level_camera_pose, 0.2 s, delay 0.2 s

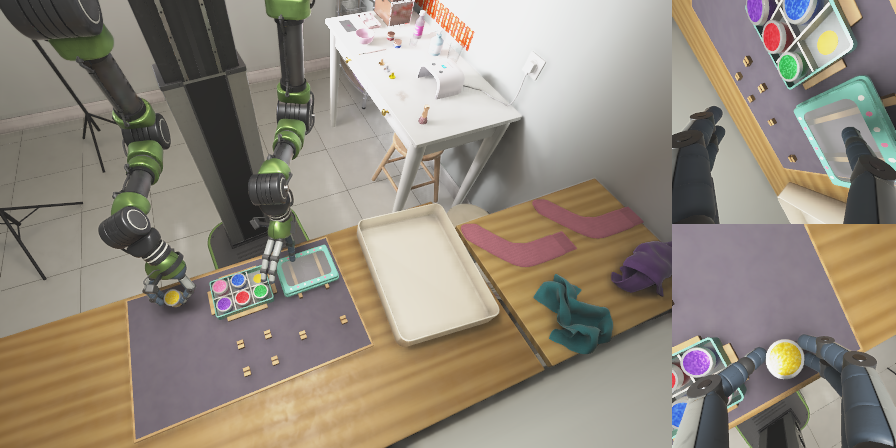R -403 851 320, -14 93 -34, -99 -15 1, 36, tips 0 -27 145, 12 23 147, -12 28 147. L -125 831 404, -4 76 -64, 32 62 72, 126, tips 0 74 145, 12 -74 146, -12 -73 146. Base. Camera 1751, 2 84 55, 100 -3 0
R399713330486593466401485501036t500500500i500500500m500500500 L469708351496576436532562572126t500500500i500500500m500500500 B500500500

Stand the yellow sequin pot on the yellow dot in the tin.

R412713336504595469407493465034t500501500m500497500 L469708351496576435596521520126
